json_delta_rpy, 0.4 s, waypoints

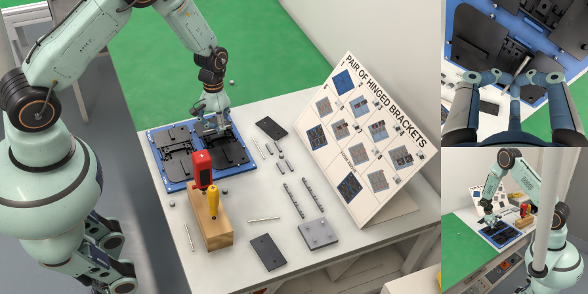R 469 40 844, 0 -18 -98, 2 98 -18, 4, tips 0 -12 131, 8 5 131, -7 5 131. Base. Camera 116 -956 1927, 23 63 -74, 94 -35 -1

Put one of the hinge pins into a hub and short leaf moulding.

{"arm": {"position": {"x": 0.3, "y": 2.8, "z": -16.8}, "rotation": {"roll": 0.5, "pitch": -0.9, "yaw": 0.5}, "grip": 0.00, "thumb": {"thumb_x": 0.0, "thumb_y": 2.4, "thumb_z": -1.5}, "index": {"index_x": -0.7, "index_y": -2.0, "index_z": -1.2}, "middle": {"middle_x": 2.0, "middle_y": -2.4, "middle_z": -2.2}}, "base": {"forward": 0.2, "left": 0.1, "turn_left": 0.0}}
